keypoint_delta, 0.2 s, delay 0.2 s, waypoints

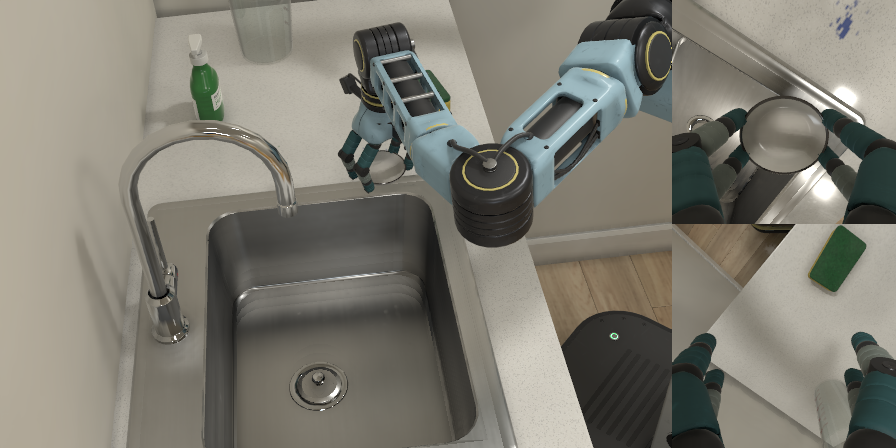R 70 794 1466, 0 100 0, -65 0 -76, 112, tips 19 -66 131, 19 66 131, -19 66 131, -19 -66 131. L -2 938 1076, -5 100 6, 81 0 59, 60, tips 19 38 131, 19 -38 131, -19 -37 131, -19 37 131. Camera 1913, -5 70 71, 100 8 0

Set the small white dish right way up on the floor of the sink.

R500500501500500499500500499 L490603405447493525500497513t500486499i500524496m500524496r500477496
